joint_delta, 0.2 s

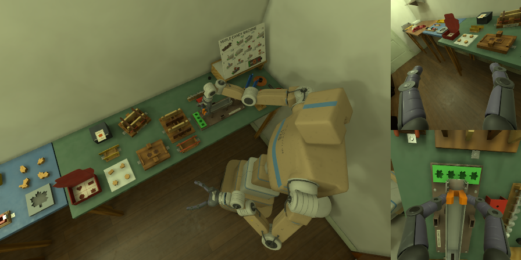R joints 60 3 10 37 -49 -93 85, 560 -266 110, 8 7 -99, 72 -70 1, 32, tips 0 -23 145, 0 25 146. L joints -1 31 -12 133 13 -63 96, 480 340 240, 92 10 -37, -1 -96 -28, 126, tips 0 75 146, 0 -74 147. Torso joints 622. Base. Camera 437 479 1303, 11 -43 -89, -97 -26 1

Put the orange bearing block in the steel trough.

R493503491499506513496485t500530485i500454474 Lt500500500i500500500 B500500500
